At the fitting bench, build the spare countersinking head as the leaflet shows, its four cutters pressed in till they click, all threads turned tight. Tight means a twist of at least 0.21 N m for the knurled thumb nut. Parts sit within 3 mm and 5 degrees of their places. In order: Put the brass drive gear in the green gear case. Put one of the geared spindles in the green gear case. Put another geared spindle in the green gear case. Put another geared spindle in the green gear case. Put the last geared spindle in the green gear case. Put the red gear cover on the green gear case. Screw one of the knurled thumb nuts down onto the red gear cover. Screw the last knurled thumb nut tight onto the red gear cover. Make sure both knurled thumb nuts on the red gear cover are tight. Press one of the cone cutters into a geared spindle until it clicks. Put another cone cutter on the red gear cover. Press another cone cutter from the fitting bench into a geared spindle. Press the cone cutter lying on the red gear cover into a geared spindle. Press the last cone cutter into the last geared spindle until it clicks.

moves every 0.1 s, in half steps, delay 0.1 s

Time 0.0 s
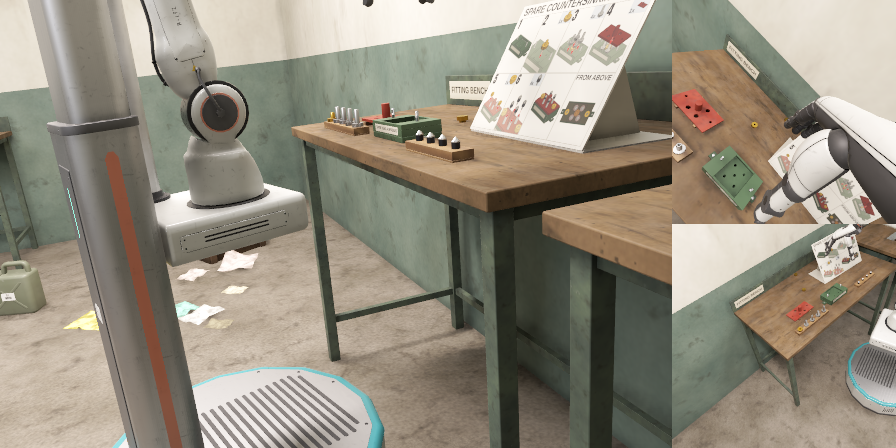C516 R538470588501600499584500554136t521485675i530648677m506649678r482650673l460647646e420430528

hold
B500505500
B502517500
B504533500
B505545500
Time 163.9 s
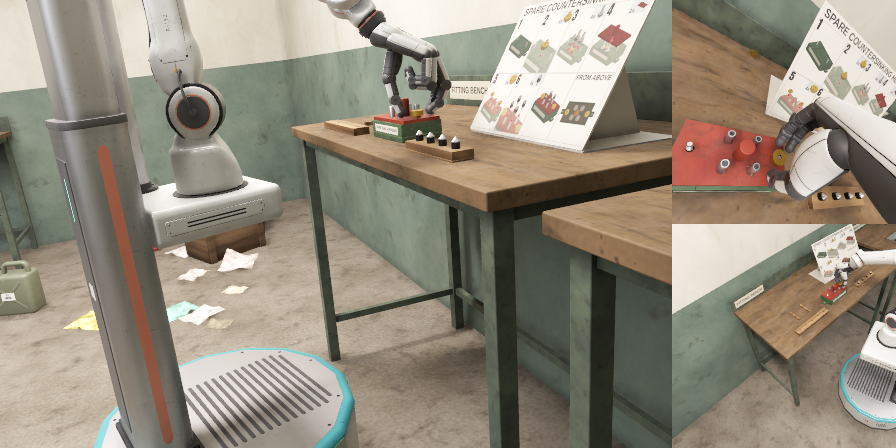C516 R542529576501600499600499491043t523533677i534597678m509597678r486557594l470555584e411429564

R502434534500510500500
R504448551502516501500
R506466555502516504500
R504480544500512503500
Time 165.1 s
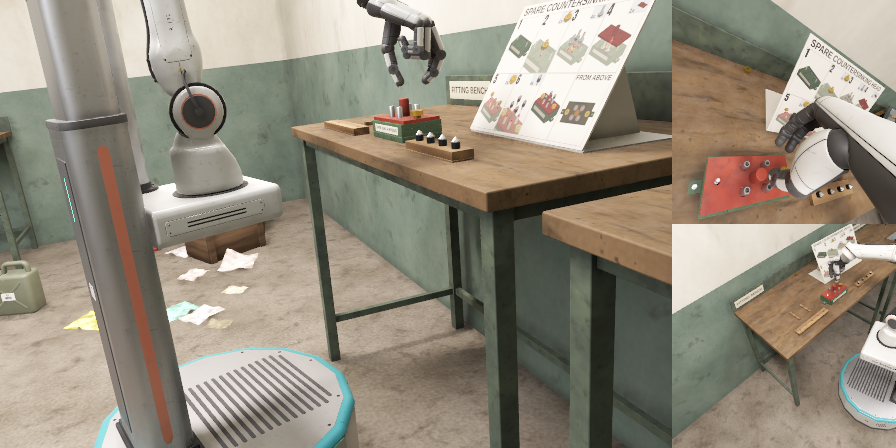C516 R543514589500600500597500477040t521536677i534597678m508597678r486557594l470555584e413429563

Rt500470503i496528503m499470469
Rt501462501i492537500m500469447
Rt501463497i493532497m498480442
Rt500477495i494524495
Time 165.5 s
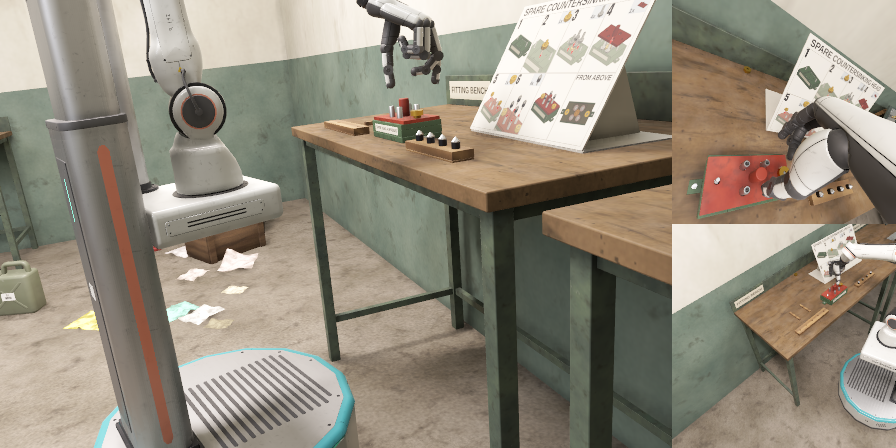C516 R543514589500600500597500477076t522501679i529632681m506565634r486557594l470555584e413429563

Ri494511496m501499484
Rm501499494
hold
hold
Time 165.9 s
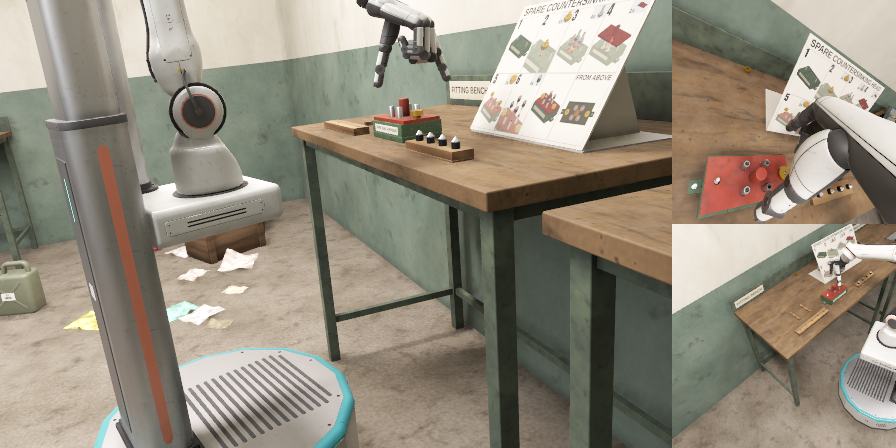C516 R543514589500600500597500477096t521485675i522645677m508562607r486557594l470555584e413429563

R511498509502506497500t500509502i500497501m500500499
R521498519506512495500t500515502i500491501
R531498529508518493500t500517501i500489500
R537496531507522491500t500512500i500490499
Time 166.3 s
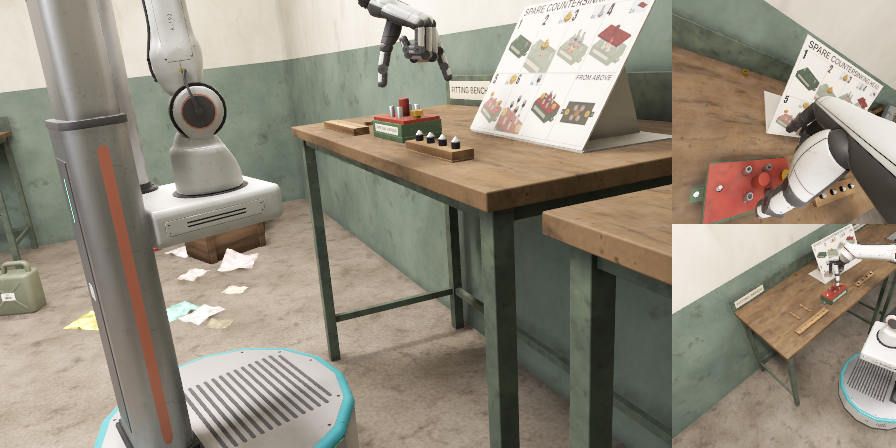C516 R547514592502600503596499471082t521496677i521637679m509562606r486557594l470555584e416429564

R537498534507522491500t500510499i500491499
R537498534509522489500t500512500i500488500
R537496534509522489500t500514500i500487500
R537496534509522489500t500513500i500487500
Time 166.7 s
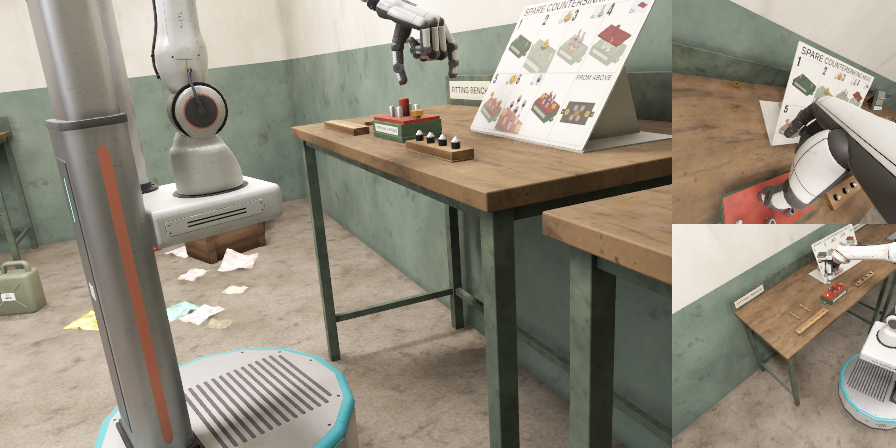C516 R555514600510599508589494455059t521511676i521623678m509562605r486557594l470555584e425429567

R538496532509522489500t500510500i500488500
R539498535510522490500t500509500i500488500
R537498534510522490500t500509500i500488500
R537498534509522489500t500509500i500490500
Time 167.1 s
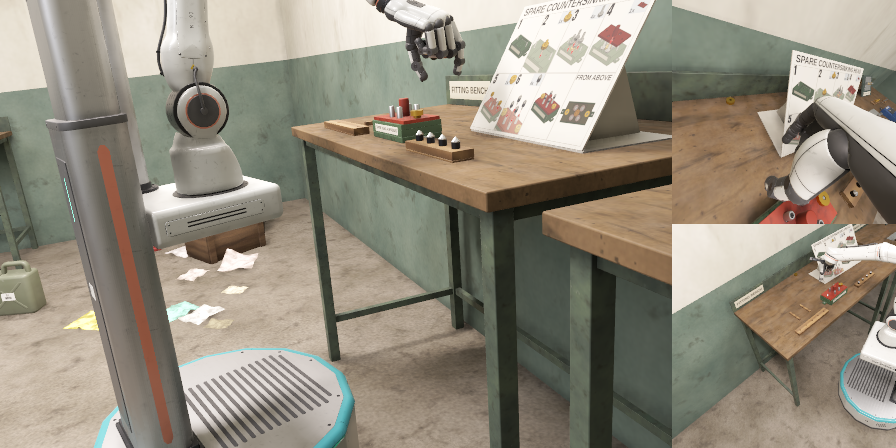C516 R564513608519597512580492440038t521525676i522607678m509562605r486557594l470555584e433430572

R539498535509522489500t500507500i500495500
R539498535509522489500t500503500i500497500
R537498534509522489500t500499500i500499500
R540498533510522490500t500506499i500492499m500500498r500501498l500500499
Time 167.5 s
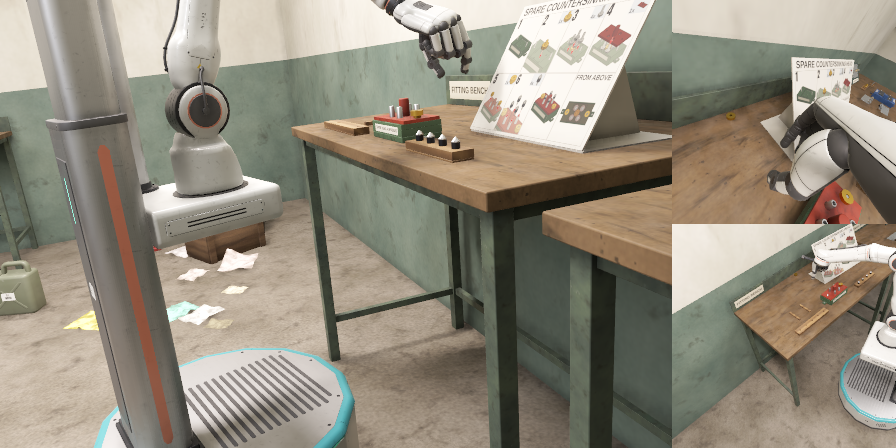C516 R573513616529595515568491427027t521532676i522601678m509561605r486557594l470555584e443432578

R544502529510522490500t500501500i499499500m500501500r500501500l501500500
R550506526509522489500t500506499i500494499m500501500r500500499l500500499
R556512523509522489500t500499500i500502500m500500502r500500501l500500501
R559514518509522489500m500500501
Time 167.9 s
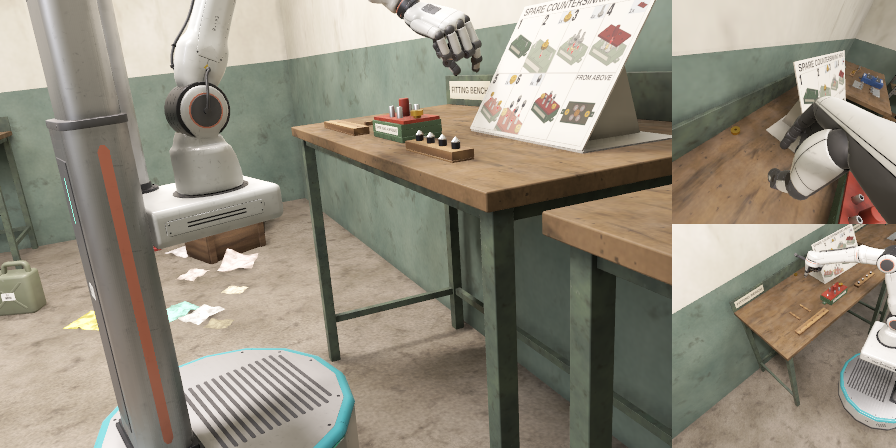C516 R584514622538591515554492416022t521536676i522596678m509562604r486557593l470555584e454438586

R566518513509520489500t500497501
R568522507507518491500
R570526501507518491500
R568526500507516491500
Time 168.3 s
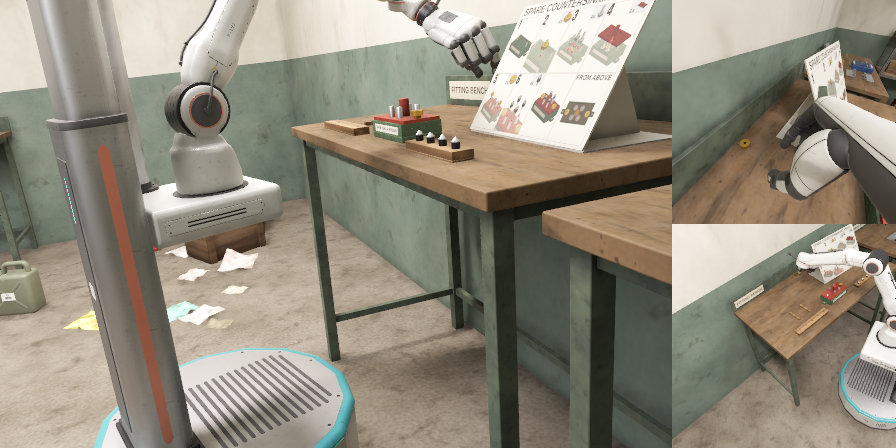C516 R599518625546588514540494408025t521533677i522598678m509562605r486557594l470555585e467447593

R564528499506514492500
R562532495506512492500
R557538491505508494500
R553542488502504497500
